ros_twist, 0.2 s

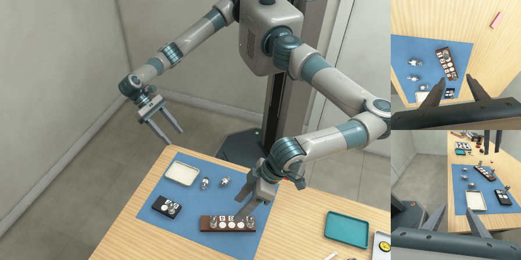R 556 290 929, -45 59 -67, 79 61 0, 65. L 455 708 984, 45 -9 -89, 43 90 13, 65. Camera 713 1228 1891, -18 -69 -70, -95 30 -5

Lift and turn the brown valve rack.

right_twist: {linear: {x: 0.000, y: 0.000, z: 0.000}, angular: {x: 0.00, y: 0.00, z: 0.00}}
right_gripper: {position: 0.065}
left_twist: {linear: {x: 0.039, y: -0.037, z: -0.074}, angular: {x: -0.34, y: 0.11, z: 0.29}}
left_gripper: {position: 0.065}
